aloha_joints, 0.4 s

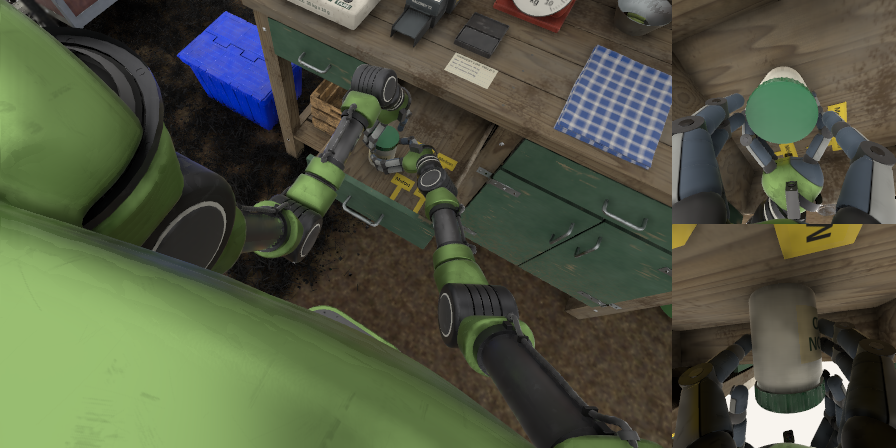R joints -30 27 44 52 -7 -166, 628 212 52, 14 84 -52, -99 17 0, 67, tips 0 -41 145, 12 42 146, -12 44 146. L joints 3 16 88 17 -68 154, 630 224 109, 0 0 -100, 93 -37 0, 87, tips 0 52 145, 12 -51 147, -12 -52 147. Torso joints 602. Camera 82 32 873, 31 20 -93, 54 -84 0
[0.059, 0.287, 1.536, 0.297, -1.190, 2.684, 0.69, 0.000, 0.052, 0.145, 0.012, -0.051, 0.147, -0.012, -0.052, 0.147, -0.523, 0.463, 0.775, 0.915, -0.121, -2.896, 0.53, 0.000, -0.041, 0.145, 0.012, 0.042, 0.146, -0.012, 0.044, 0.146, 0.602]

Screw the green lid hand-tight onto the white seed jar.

[0.061, 0.289, 1.534, 0.305, -1.194, 2.674, 0.57, 0.000, 0.044, 0.145, 0.012, -0.044, 0.147, -0.012, -0.043, 0.147, -0.523, 0.462, 0.776, 0.915, -0.121, -2.896, 0.41, 0.000, -0.015, 0.139, 0.012, 0.021, 0.143, -0.012, 0.023, 0.144, 0.602]
